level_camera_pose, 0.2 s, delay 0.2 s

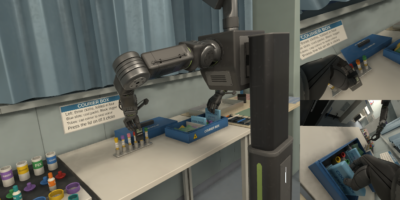R 381 381 1395, -17 97 19, -72 1 -69, 14, tips 13 28 104, 18 55 105, 4 54 104, -11 53 102, -24 53 92. L -93 337 1064, 32 92 20, 52 1 -85, 11, tips 13 -27 104, 18 -50 105, 4 -51 105, -11 -50 102, -23 -47 92. Base. Camera 473, -2 19 98, 99 10 0
R595595599483597519428501431014t500500500i500500500m500500500r500500500l500500500 L477584516532592520552501415011t500500500i500500500m500500500r500500500l500500500 B500500500

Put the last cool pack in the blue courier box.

R595597599486598516428501431000t502527488i499484494m500493497r500495498 L477584516532592520552501415000t501482493i499512495m500504499r501503499
